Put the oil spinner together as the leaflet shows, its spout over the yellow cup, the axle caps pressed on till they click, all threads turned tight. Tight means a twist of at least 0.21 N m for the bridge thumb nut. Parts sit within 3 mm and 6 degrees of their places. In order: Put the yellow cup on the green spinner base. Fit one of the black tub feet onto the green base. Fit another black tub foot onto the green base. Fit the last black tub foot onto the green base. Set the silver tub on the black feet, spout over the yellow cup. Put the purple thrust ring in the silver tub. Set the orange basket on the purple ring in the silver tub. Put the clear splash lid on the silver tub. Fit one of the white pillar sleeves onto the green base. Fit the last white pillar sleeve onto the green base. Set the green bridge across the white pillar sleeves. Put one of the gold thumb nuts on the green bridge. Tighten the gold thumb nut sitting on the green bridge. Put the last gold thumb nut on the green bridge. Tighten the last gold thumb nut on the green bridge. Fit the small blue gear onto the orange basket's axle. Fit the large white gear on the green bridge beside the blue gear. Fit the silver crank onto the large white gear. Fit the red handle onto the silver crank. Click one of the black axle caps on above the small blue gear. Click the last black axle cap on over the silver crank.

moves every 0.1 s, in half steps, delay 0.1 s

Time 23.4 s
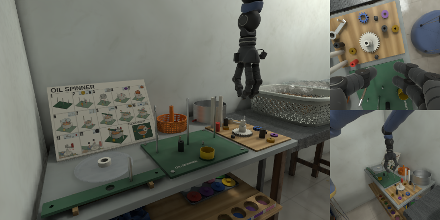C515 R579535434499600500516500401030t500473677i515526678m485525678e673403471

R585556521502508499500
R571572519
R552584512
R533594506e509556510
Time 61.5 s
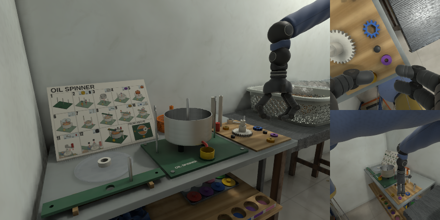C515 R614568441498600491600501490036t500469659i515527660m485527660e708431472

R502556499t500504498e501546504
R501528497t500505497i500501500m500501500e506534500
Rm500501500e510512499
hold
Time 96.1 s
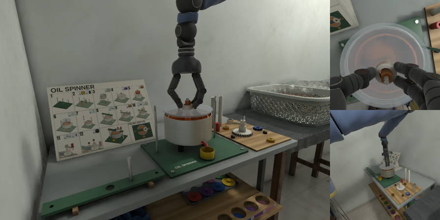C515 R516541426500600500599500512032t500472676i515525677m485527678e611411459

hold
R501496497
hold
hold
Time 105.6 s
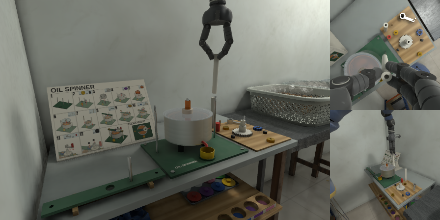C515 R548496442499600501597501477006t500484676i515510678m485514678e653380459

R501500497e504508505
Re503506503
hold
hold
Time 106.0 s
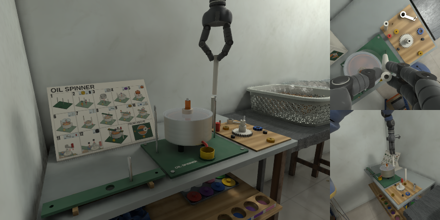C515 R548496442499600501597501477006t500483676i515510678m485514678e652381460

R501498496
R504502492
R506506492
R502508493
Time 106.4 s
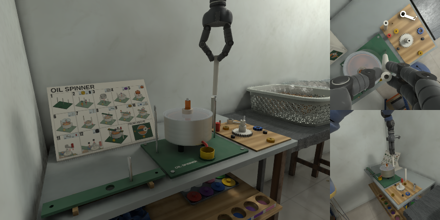C515 R548497441499600501597501477006t500483676i515510678m485514678e652382460

R501508496
R501508496
R501506497
R501502497
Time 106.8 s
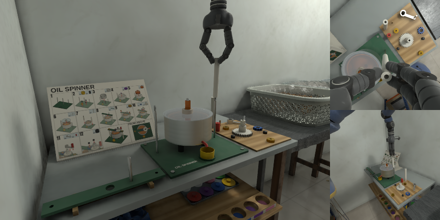C515 R548499441499600501597501477006t500483676i515510678m485514678e652382460

hold
R499498496
hold
hold
R500520500497500499500
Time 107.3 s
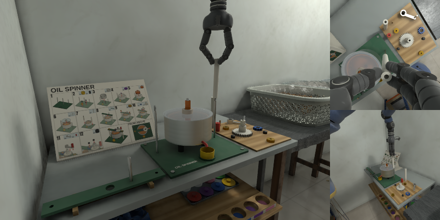C515 R548500441499600501597501477006t500483676i515510678m485514678e652383461

R499546503495500497500
R497562503e482536514
R497564499e484534514
R499564496t500509496m500491496e485534513
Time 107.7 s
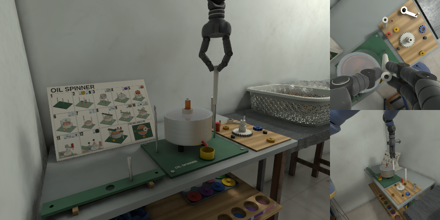C515 R548509442500600498597499477006t500483676i515510678m485514678e649388462

R503564495t500511496i500493497m500490496
R501564496t500512495i500491497m500489496
R501566496t500513494m500489495
R499566498t500511495i500492497m500490496
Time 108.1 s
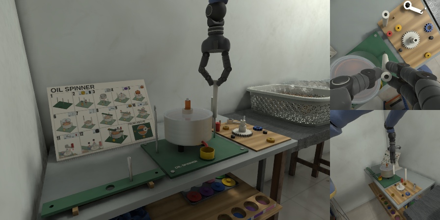C515 R548523442501600498597499477006t500484676i515510678m485514678e645395465

R499564498t500513495i500491496m500488495
R501564496e484538509
R501558497
R501544497t500511496i500492497m500490496
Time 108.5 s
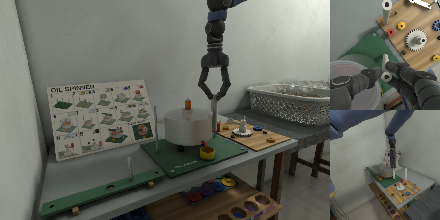C515 R548540442501600498597499477006t500484676i515510678m485514678e641405468

R499526498t500509497i500494498m500492497
Rt500503499i500498499m500497499
Rt500499500i500501500m500501500
R501494496t500498500i500502500m500502500
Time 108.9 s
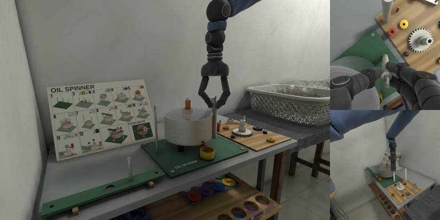C515 R547545442500600498597499477006t500483676i515511678m485514678e640407468

Rt500497500i500503500m500503500
Rt500496500i500504500m500504500
Rt500495500i500509500m500505500
Rt500498500
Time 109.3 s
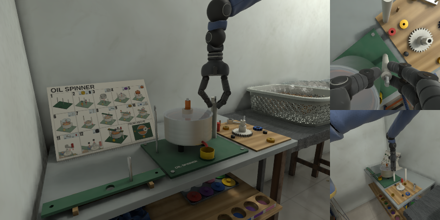C515 R547545442500600498597500477015t500479677i515515678m485518678e640407468

Rm500502500
R501492497i500502500
R501474497
R500450500
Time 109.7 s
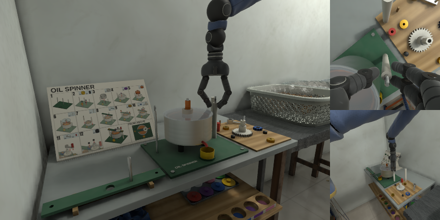C515 R548544442500600498597500477021t500478677i515521678m485521678e641406468

R501426508e531492505
R506416523t500496500i500503500m500504500e537490505
R511432553e539488504
R512456576502500499500
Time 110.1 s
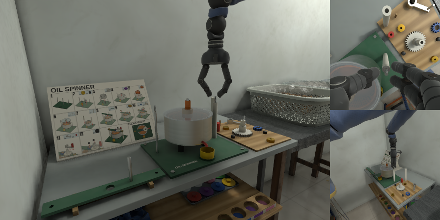C515 R548531445500600499597500477022t500477677i515522678m485521678e647404468

R517486589503500501500
R515506592
R516526587
R514538573504500501500e507524508
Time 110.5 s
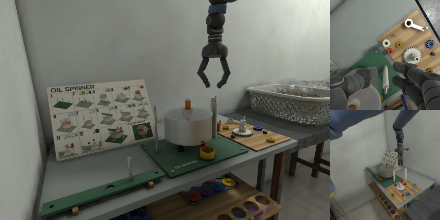C515 R551527464499600499597501477028t500474677i515524678m485524678e655404470

R510542543e500522506
R505538515
R502522499
hold
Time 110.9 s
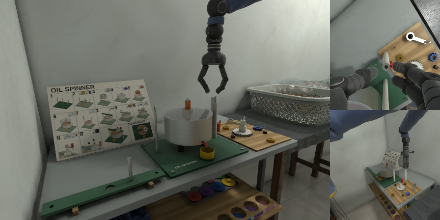C515 R554536475499600500597501477028t500474677i515524678m485525678e656408471

hold
hold
R499516498
R499532498
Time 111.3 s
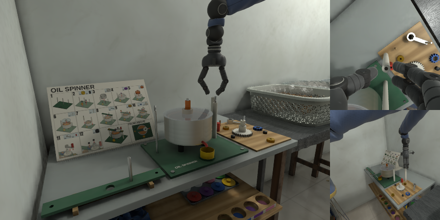C515 R554536475499600501597502477028t500474677i515524678m485525678e656409471

R499538496
R499532498t500504500i500495500m500496500e494534508
R501520497t500505500i500494500m500495500e496534508
R501508497500500500500t500505500i500494500m500495500e499518504
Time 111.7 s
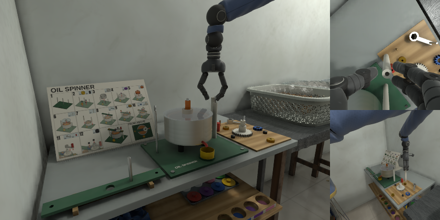C515 R553544475499600501597501477027t500475677i515524678m485524678e654414472

R501500496t500505500i500494500m500495500
Rt500505500i500494500m500495500
Rt500505500i500494500m500495500
Rt500505500i500494499m500495500
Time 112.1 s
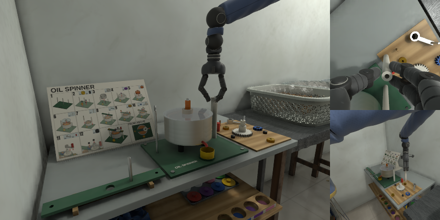C515 R553546475499600501597501477012t500482677i515515679m485517678e654415473

Rt500499500i500494499m500499500
Rt500503499i500497499m500497499
Rt500509496i500494497m500493497
Rt500516494i500491496m500490496
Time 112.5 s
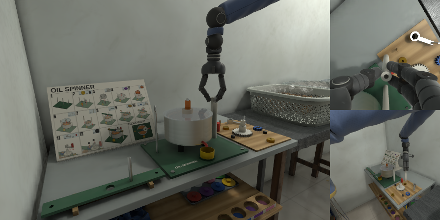C515 R553546475499600501597501477009t500482677i515512679m485516678e654415473

Rt500515493i500490495m500489495
Rt500514494i500490496m500489496
Rm500488496
hold
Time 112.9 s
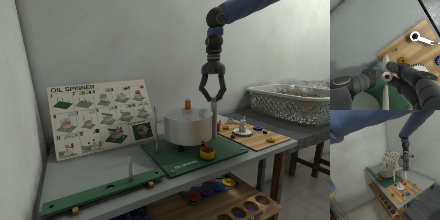C515 R553546475499600501597501477006t500485676i515511678m485515678e654415473

hold
R499468498
R499438496
R495410491
R489394485e504450486
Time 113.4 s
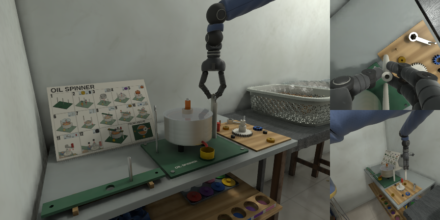C515 R553540475499600501597501477006t500485676i515511678m485515678e655412472

R477392476
R467398464
R453410452
R441422443e446460478
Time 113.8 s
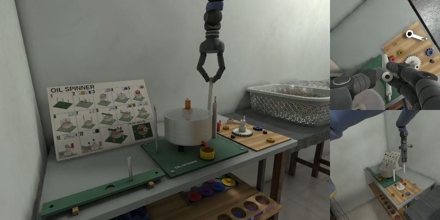C515 R549518470498600501597502477006t500485676i515512678m485515678e655402469

R434438435e435464475
R428448429e427454465
R427458425e420448457
R424460424e421460459
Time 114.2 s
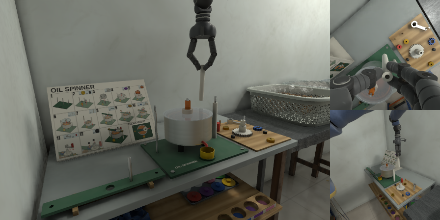C515 R535505457499600501597501477006t500485676i515512678m485515678e642392463

R424462424e425478466
R424464424e425486466
R425464426e425488464
R424464424e424488460
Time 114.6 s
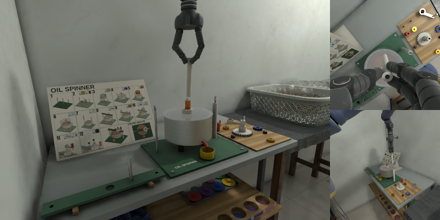C515 R519497442499600501597501477006t500485676i515512678m485515678e625384454

R424464424e425470445
R424464424e426460434
R424462422e426472436
R426470423e427490444
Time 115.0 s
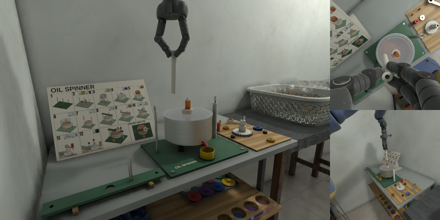C515 R502490426499600501597501477006t500485676i515512678m485515678e609377442

R431496430
R439524442
R462544462
R486546482
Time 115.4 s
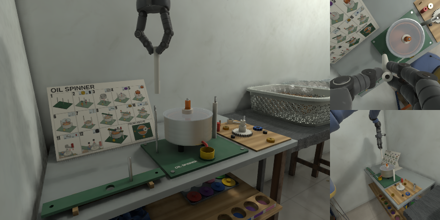C515 R487489412500600501597501477006t500485676i515512678m485515678e594377431

R499528496
R503510497
hold
hold
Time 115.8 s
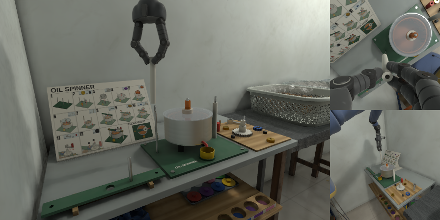C515 R485496410499600500597501477006t500485676i515512678m485515678e591382432

hold
R499498498m500488494
hold
hold
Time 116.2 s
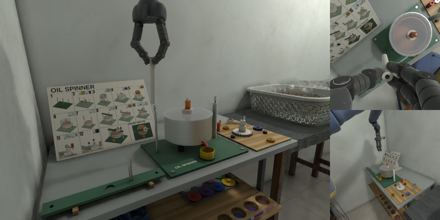C515 R485496410499600500597501477005t500485676i515512678m485514678e591382432

R503498495t500509497i500494498m500491497
R504500494
R506502494
R507504496t500509496
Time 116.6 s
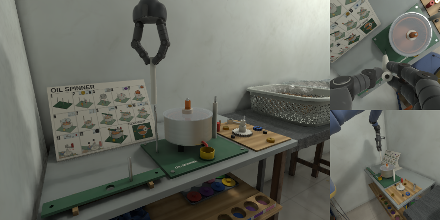C515 R486497410499600500597501477006t500485676i515512678m485515678e591382432

R505506496
R503506497
R501508496
R501508496
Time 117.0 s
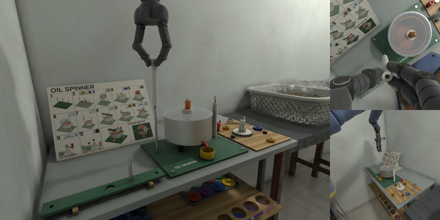C515 R487498410499600500597501477006t500485676i515512678m485515678e591383433

R501496497t500511496i500491497m500489496
R499496498t500512495
hold
hold
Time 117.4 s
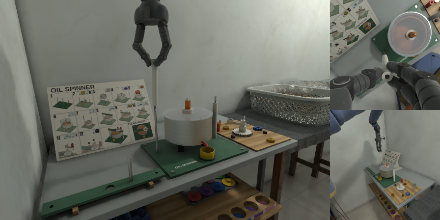C515 R487498410499600500597501477006t500485676i515512678m485514678e591383433

hold
hold
Rt500509496i500493497m500491496
R501494497
R501492497
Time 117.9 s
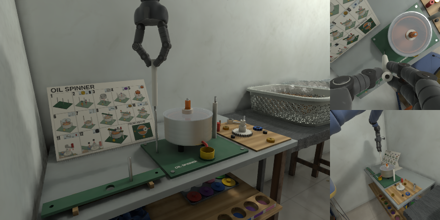C515 R487498409499600500597501477006t500485676i515512678m485514678e591383433

R500494500
R501498502
R500504500
R499506498
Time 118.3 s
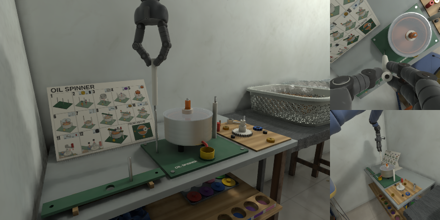C515 R487498410499600500597501477006t500485676i515511678m485514678e592382433

R499506496
R501506496
hold
hold
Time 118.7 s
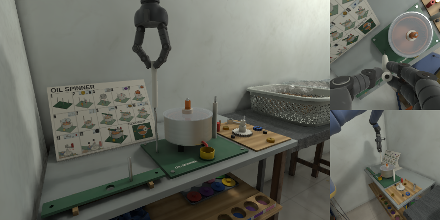C515 R487500410499600500597501477006t500485676i515511678m485514678e591384434

hold
R495522497501500496500
R489546497500500494500
R491562497t500510496
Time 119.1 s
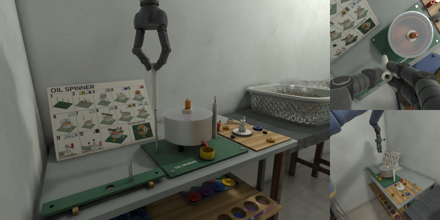C515 R486505410501600500597499477006t500485676i515511678m485514678e588387433

R497564497499500498500
R501566497
R501566497e480540504
R501564497e483540506
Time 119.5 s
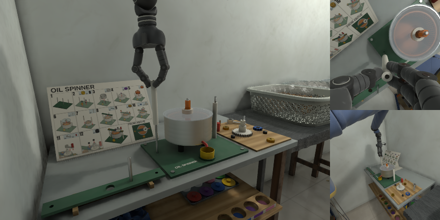C515 R485520411503600500597497477006t500485676i515511678m485514678e584395434

R501564496t500512496i500492497m500490496
R501566496t500510496i500493497m500491496
R501568497m500492497
R501566497m500491497
